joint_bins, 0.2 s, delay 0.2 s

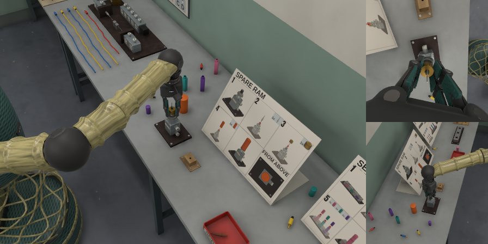R joints 120 26 67 86 117 84 -31, 808 -56 135, 0 0 -100, -100 10 0, 25. Torso joints 407. Base. Camera 702 -1033 1130, 10 67 -74, 99 -15 0

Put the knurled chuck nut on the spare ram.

135 125 117 128 136 122 207 43 128 128 128 128
